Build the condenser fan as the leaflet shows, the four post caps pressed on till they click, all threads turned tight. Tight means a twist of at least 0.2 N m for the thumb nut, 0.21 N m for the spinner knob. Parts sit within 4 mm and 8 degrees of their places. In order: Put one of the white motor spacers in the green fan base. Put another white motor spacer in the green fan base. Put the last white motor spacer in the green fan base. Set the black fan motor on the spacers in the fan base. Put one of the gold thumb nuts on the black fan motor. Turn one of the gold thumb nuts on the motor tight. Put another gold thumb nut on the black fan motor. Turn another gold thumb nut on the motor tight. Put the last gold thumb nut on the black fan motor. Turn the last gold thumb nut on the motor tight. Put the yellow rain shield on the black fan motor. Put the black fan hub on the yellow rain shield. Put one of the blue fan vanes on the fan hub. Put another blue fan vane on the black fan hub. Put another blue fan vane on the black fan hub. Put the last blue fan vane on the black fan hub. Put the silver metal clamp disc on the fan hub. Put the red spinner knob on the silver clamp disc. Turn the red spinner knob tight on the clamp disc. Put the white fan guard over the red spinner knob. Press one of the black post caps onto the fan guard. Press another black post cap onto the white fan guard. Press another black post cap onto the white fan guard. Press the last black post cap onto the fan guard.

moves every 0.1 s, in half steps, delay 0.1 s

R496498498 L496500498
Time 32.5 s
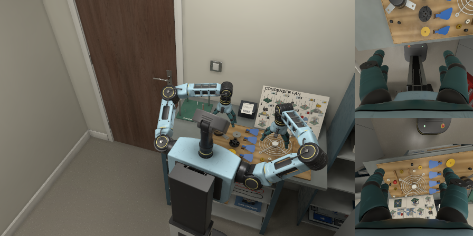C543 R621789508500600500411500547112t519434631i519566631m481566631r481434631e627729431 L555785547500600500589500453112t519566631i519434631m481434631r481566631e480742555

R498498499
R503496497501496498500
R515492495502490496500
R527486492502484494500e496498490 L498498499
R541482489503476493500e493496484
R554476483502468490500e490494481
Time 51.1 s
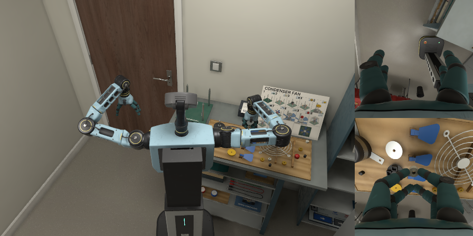C543 R599825575500600499596500471013t519485630i519515630m481505627r481493628e622772506 L414785571500600500600500500112t519566631i519434631m481434631r481566631e370765520

R388468595502538501500
R388470595502538501500e460554646
R388468595500536500500
R386468594500536500500
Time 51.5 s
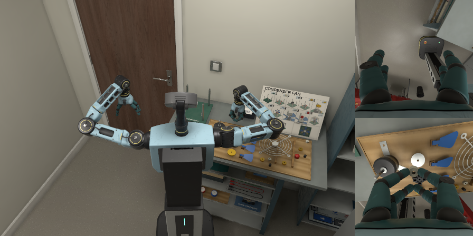C543 R580820591500600499587500451013t519485630i519515630m481505627r481493628e617782530 L414785571500600500600500500112t519566631i519434631m481434631r481566631e370765520

R386468594500536500500e423500631
R386470594503536499500e417474619
R388468595503534499500e414454605
R390468595503534499500e403448599
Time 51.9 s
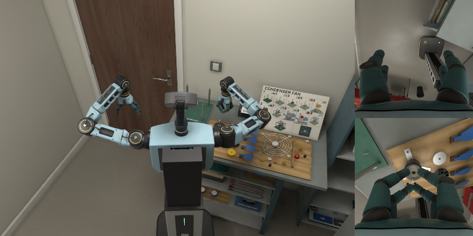C543 R562815607500600498575499434013t519485630i519515630m481505627r481493628e603780551 L414785571500600500600500500112t519566631i519434631m481434631r481566631e370765520

R390466595503532499500e390444589
R389468597504532500500e378448582
R392476594504530500500e367460573
R399492588504528500500
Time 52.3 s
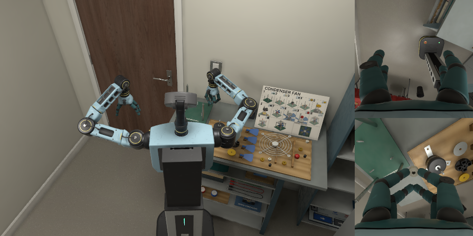C543 R543809623500600498562498422013t519485630i519515630m481505627r481493628e584772565 L414785571500600500600500500112t519566631i519434631m481434631r481566631e370765520

R416524574504526500500
R436558556504524500500
R462588534504520502500
R484604517504518502500
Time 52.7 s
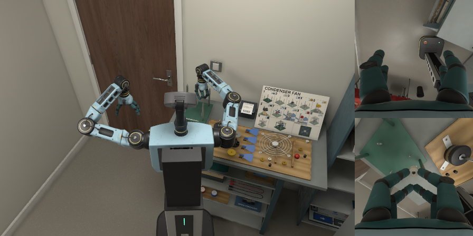C543 R529814635500600498550498413013t519485630i519515630m481505627r481493628e566773571 L414785571500600500600500500112t519566631i519434631m481434631r481566631e370765520

R500604506504516502500
R504598502504514502500
R505588498502510501500
R503580497502510501500
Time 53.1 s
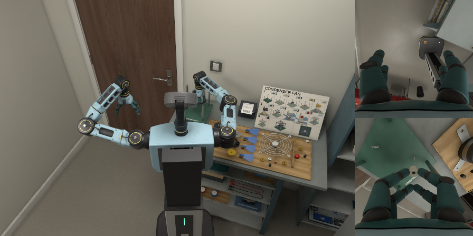C543 R527830637500600499542499409013t519485630i519515630m481505627r481493628e566780571 L414785571500600500600500500112t519566631i519434631m481434631r481566631e370765520

R503570497
R503558497502506501500
R503538497
hold
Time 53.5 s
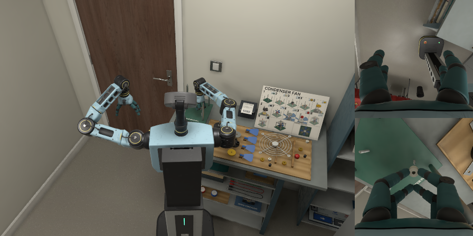C543 R527842637500600500538500408013t519485630i519515630m481505627r481493628e566785571 L414785571500600500600500500112t519566631i519434631m481434631r481566631e370765520

R503506497500502500500
hold
hold
R501498498
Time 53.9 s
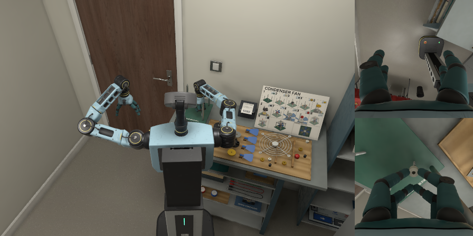C543 R527844637500600499537500407013t519485630i519515630m481505627r481493628e566785571 L414785571500600500600500500112t519566631i519434631m481434631r481566631e370765520

hold
hold
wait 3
R504500495
hold
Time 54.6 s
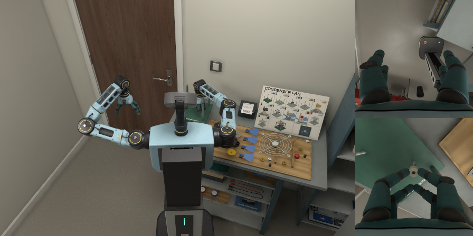C543 R527843637500600499537500407013t519485630i519515630m481505627r481493628e566785571 L414785571500600500600500500112t519566631i519434631m481434631r481566631e370765520

hold
R503498497
R503498497
hold
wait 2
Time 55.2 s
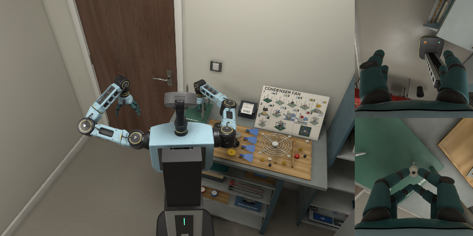C543 R528843637500600499537500407013t519485630i519515630m481505627r481493628e566785570 L414785571500600500600500500112t519566631i519434631m481434631r481566631e370765520

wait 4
R503508499
R503516499500498500500
R503522499
R501522498
R502520496
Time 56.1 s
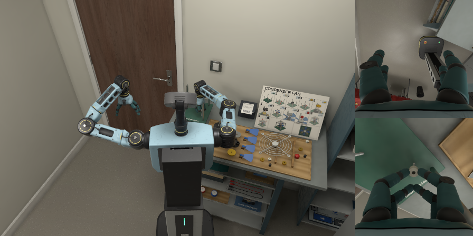C543 R528846637500600499538499407013t519485630i519515630m481505627r481493628e565786570 L414785571500600500600500500112t519566631i519434631m481434631r481566631e370765520

R502516496
R503514497
R503512497
hold
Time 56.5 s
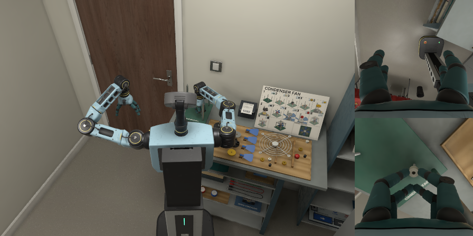C543 R528848637500600500538500407013t519485630i519514630m481505627r481493628e565787570 L414785571500600500600500500112t519566631i519434631m481434631r481566631e370765520

hold
hold
R505500498
R505490498
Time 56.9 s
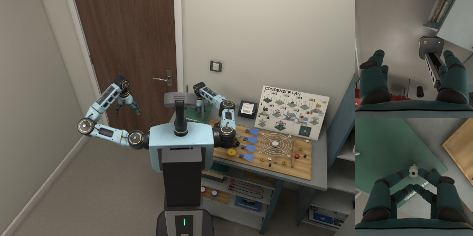C543 R527849637500600500538500407013t519485630i519514630m481505627r481493628e565787570 L414785571500600500600500500112t519566631i519434631m481434631r481566631e370765520

R505476498
R503466497
R502468496
hold
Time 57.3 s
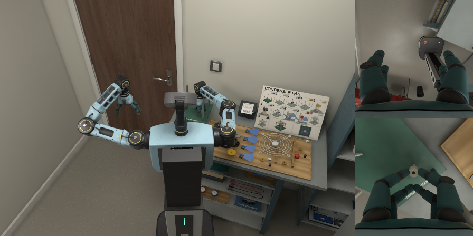C543 R528845637500600499538500407013t519485630i519515630m481505627r481493628e566785570 L414785572500600500600500500112t519566631i519434631m481434631r481566631e370765520

hold
hold
hold
hold
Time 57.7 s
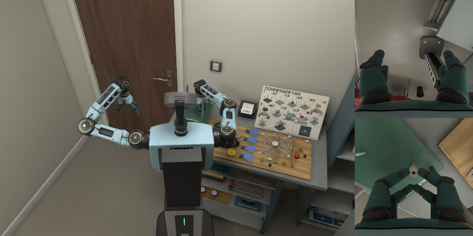C543 R528844637500600499538500407013t519485630i519515630m481505627r481493628e566785571 L414785571500600500600500500112t519566631i519434631m481434631r481566631e370765520

hold
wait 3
R503506499500500504500
R503514497501500509500
R503520497
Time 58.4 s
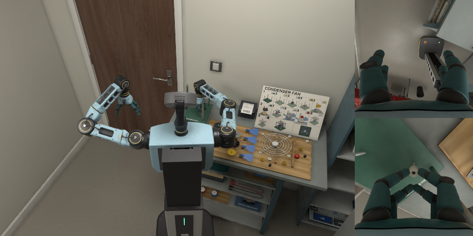C543 R528844637499600499538500407013t519485630i519515630m481505627r481493628e566786570 L414785571500600500600500500112t519566631i519434631m481434631r481566631e370765520

R503520497
R503518499t500509497i500483493
R502516496
R502514496
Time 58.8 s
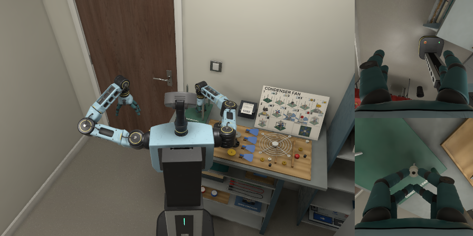C543 R528848637496600499538501407013t519485630i519514630m481505627r481493628e567787570 L414785571500600500600500500112t519566631i519434631m481434631r481566631e370765520

R502512496502500501500
hold
hold
Ri500486494
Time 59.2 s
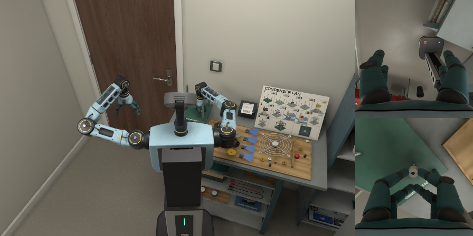C543 R528848637496600500538502407013t519484631i519513630m481505627r481493628e567788570 L414785571500600500600500500112t519566631i519434631m481434631r481566631e370765520

hold
hold
R501498498
R501488498
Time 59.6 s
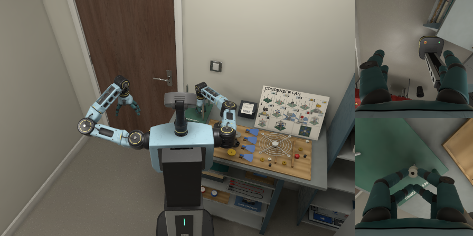C543 R528849637496600500538502407013t519484631i519513629m481505627r481493628e567788570 L414785571500600500600500500112t519566631i519434631m481434631r481566631e370765520

R501476498
R503464497
R503468497
R502480494
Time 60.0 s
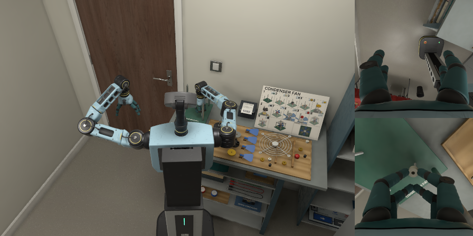C543 R528845637496600500538502407013t519484631i519514630m481505627r481493628e568786570 L414785572500600500600500500112t519566631i519434631m481434631r481566631e370765520

hold
hold
hold
hold
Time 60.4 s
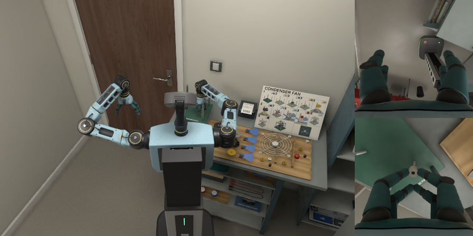C543 R528843637496600500538502407013t519484631i519514630m481505627r481493628e568785570 L414785571500600500600500500112t519566631i519434631m481434631r481566631e370765520

hold
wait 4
R501478498
R501458498
R503436499t500511496i500486495
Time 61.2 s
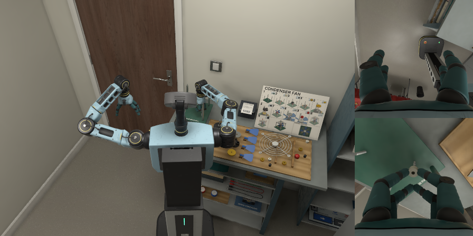C543 R528842637496600500538502407013t519484631i519514630m481505627r481493628e568784570 L414785571500600500600500500112t519566631i519434631m481434631r481566631e370765520

R503428497
R503418497
R503416499
R503420503500504500500
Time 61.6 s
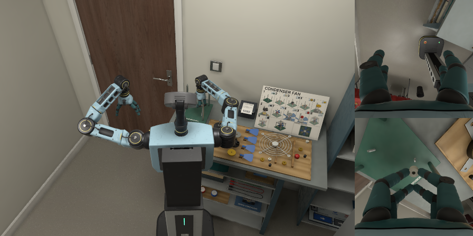C543 R528830637496600500538502407013t519485630i519515631m481505627r481493628e569779571 L414785571500600500600500500112t519566631i519434631m481434631r481566631e370765520

R503432508500512500500i500484493
R503458510500532500500
R503484508502554501500
R504504506504576502500
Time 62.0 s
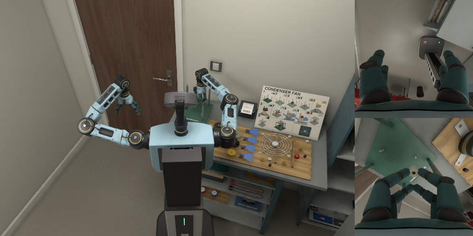C543 R528820639496600501528502404013t519485630i519515631m481505627r481493628e566775571 L414785571500600500600500500112t519566631i519434631m481434631r481566631e370765520

R503512503506590500500
R504514502506596500500
R502518501506598500500
R502526501504592500500
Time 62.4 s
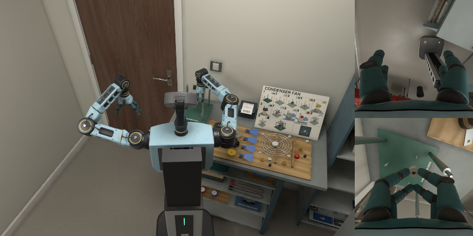C543 R528822640497600506479505402013t519485630i519515630m481505627r481493628e568776571 L414785571500600500600500500112t519566631i519434631m481434631r481566631e370765520

R502540501504580500500
R502568501503554499500
R504594502
R502600501
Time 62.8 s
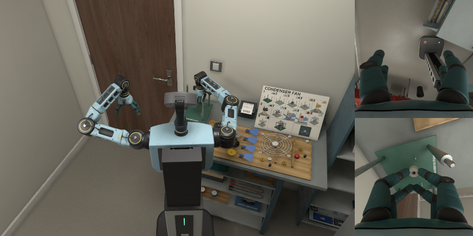C543 R528830641501600508441507420013t519485630i519515630m481505627r481493628e568780571 L414785571500600500600500500112t519566631i519434631m481434631r481566631e370765520

R503586499
R502556496
R503526497502500501500
R503508497
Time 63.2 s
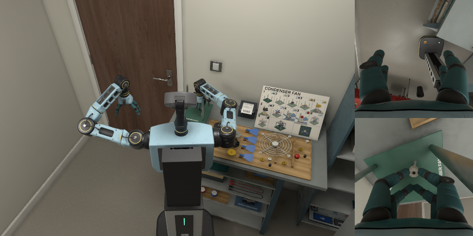C543 R528843641501600508439507421013t519485630i519515630m481505627r481493628e567785570 L414785571500600500600500500112t519566631i519434631m481434631r481566631e370765520

hold
hold
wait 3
R502498496500502500500
hold
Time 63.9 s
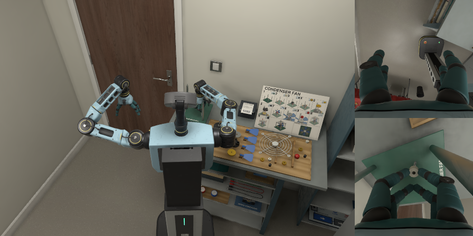C543 R529844641501600509439507421013t519485630i519515630m481505627r481493628e567785570 L414785571500600500600500500112t519566631i519434631m481434631r481566631e370765520

R502500496
R503506499497500503500
R503516499491500505500
R503520499
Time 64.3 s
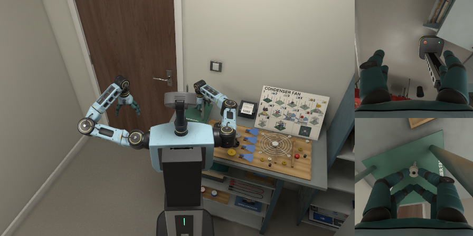C543 R529844641500600508438506422013t519485630i519515630m481505627r481493628e566786570 L414785571500600500600500500112t519566631i519434631m481434631r481566631e370765520

R501522498
R502518496
R503516497
R503514497
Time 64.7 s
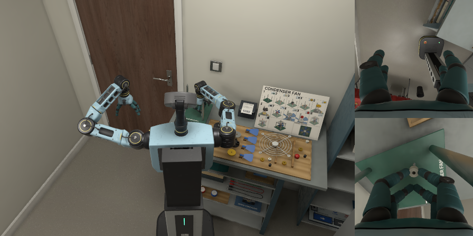C543 R529848641499600505438503421013t519485630i519515630m481505627r481493628e564787570 L414785571500600500600500500112t519566631i519434631m481434631r481566631e370765520

R503512497
R502508496
hold
hold
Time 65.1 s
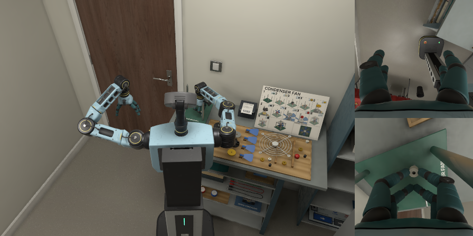C543 R529850641499600505438503422013t519485630i519515630m481505627r481493628e564788570 L414785571500600500600500500112t519566631i519434631m481434631r481566631e370765520

hold
R501508498
R501518498t500514494i501476488m500487493r500513493
R502526496t500517492i501472485m500483490r500517490
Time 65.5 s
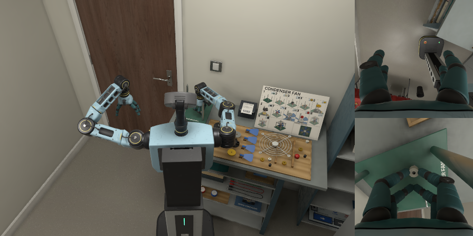C543 R529851641499600505438503422013t519485630i519515630m481505627r481493627e564788570 L414785571500600500600500500112t519566631i519434631m481434631r481566631e370765520

R502528496t500518492i501471485m500482490r500518490
R503524497
R503518497t500514495i500478490m500487493r500514493
R503510497500500500500t500505498i500492497m500496498r500505498
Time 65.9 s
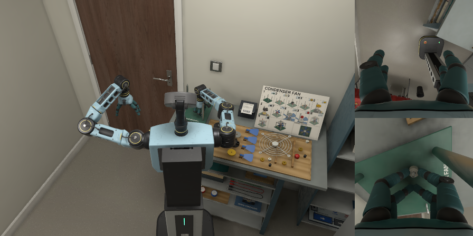C543 R529856641499600505438503421012t519486630i519514631m481504627r481494627e563790570 L414785571500600500600500500112t519566631i519434631m481434631r481566631e370765520

Rt500499500i500501500m500501500r500499500
Rt500497500i500503500m500503500r500497500
Rt500495500i500505500m500505500r500495500
Rt500493500i500508500m500512502r500490502
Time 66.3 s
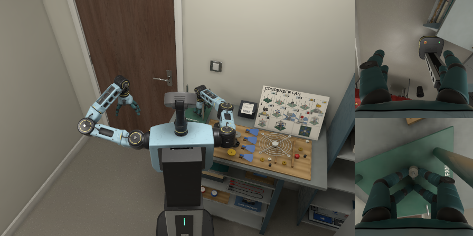C543 R529856641499600504438503421018t519482630i519516630m481507627r481491628e562790570 L414785571500600500600500500112t519566631i519434631m481434631r481566631e370765520

Rt500493501i500509501m500513503r500489503
Rt500497501i500510501m500511503r500490503
Ri500509502m500507502
Rt500501500m500504501r500496501
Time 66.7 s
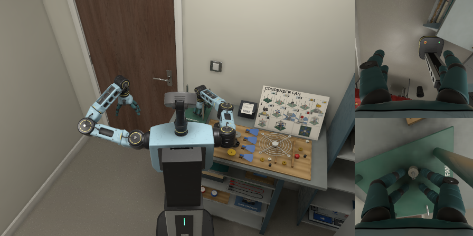C543 R529856641499600504438503421030t519476631i519522630m481519630r481480631e562790570 L414785571500600500600500500112t519566631i519434631m481434631r481566631e370765520

Ri500506502m500503501
Ri500506501
Rr500499500
Rm500501500
Ri500505501
R501492498i500504502
R501474498
R501450498500502500500i500502501
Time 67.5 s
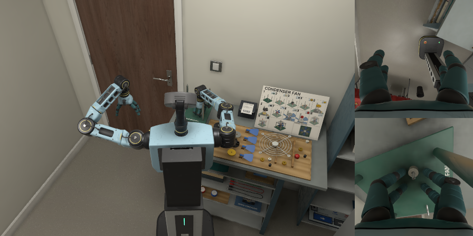C543 R529855641499600504438503421033t519477631i519527632m481522631r481478631e562790570 L414785571500600500600500500112t519566631i519434631m481434631r481566631e370765520

R502424496500506500500i500496500
R502402496500510500500i500495499
R502384496500514500500i500495499
R503372497498518499500t500502499i500495498m500497499r500503499
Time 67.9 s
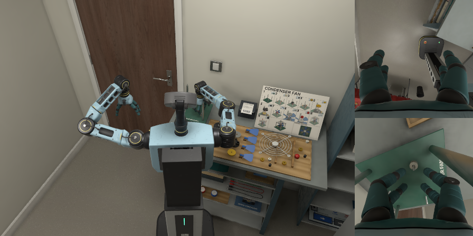C543 R529843641499600505435503424032t519477631i519525632m481523631r481478631e565784571 L414785571500600500600500500112t519566631i519434631m481434631r481566631e370765520

R507362494498520499500t500506499i500491498m500491498r500509498
R520366489496522498500t500502499i500496499m500496499r500503499
R543384479498524499500t500505499i500492498m500492498r500508498
R574418467498526499500t500498501i500503501m500504501r500496501
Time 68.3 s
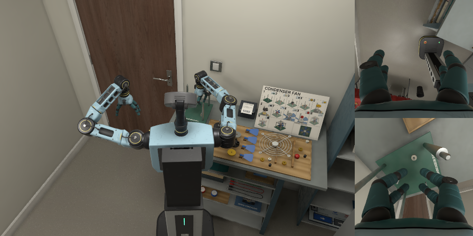C543 R530821641500600504427503432022t519481630i519518630m481517630r481483630e567774571 L414785571500600500600500500112t519566631i519434631m481434631r481566631e370765520

R604456456498528499500i500503501
R625488447498530499500
R636508441497534501500
R642518439497536501500
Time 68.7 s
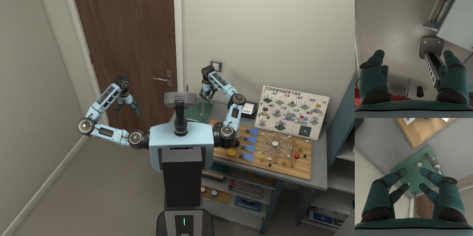C543 R546814634501600504417503444025t519479631i519520631m481520631r481480631e585774565 L414785571500600500600500500112t519566631i519434631m481434631r481566631e370765520

R642522437497536501500
R642522439497538501500
R640524438497538501500
R640522438499540502500
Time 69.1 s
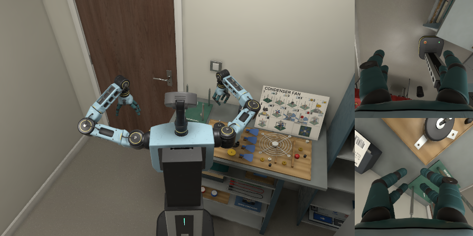C543 R569817625501600504407502463025t519479631i519521631m481521631r481479631e602777552 L414785571500600500600500500112t519566631i519434631m481434631r481566631e370765520

R640524438500540500500
R639522440500540500500
R637522439502540501500
R637520439504540502500
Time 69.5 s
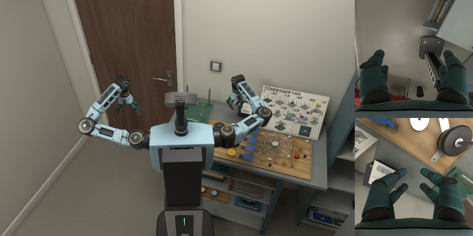C543 R592821615501600504401501484025t519479631i519521631m481521631r481479631e613778538 L414785571500600500600500500112t519566631i519434631m481434631r481566631e370765520

R637520439504540500500
R636520441504540500500
R634520440507540499500
R634522440507540499500
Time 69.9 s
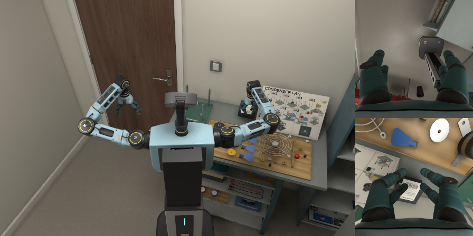C543 R615825606501600506400501507025t519479631i519521631m481521631r481479631e619778524 L414784571500600500600500500112t519566631i519434631m481434631r481566631e370765520

R634520440510540497500
R635520439510540496500
R635520439513538495500
R635520439514538493500
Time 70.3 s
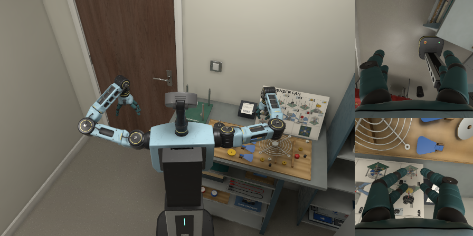C543 R637829596504599511405500530025t519479631i519521631m481521631r481479631e622776514 L414784571500600500600500500112t519566631i519434631m481434631r481566631e370765520

R635520439516536493500
R633520440516536492500
R633520440520534489500
R633520440521532487500
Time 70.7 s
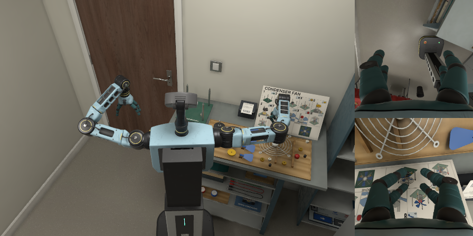C543 R660832587510598518413500549025t519479631i519521631m481521631r481479631e622774507 L414784571500600500600500500112t519566631i519434631m481434631r481566631e370765520

R633520438522530483500
R633520438523528481500
R633520440524528479500
R627526442524526478500
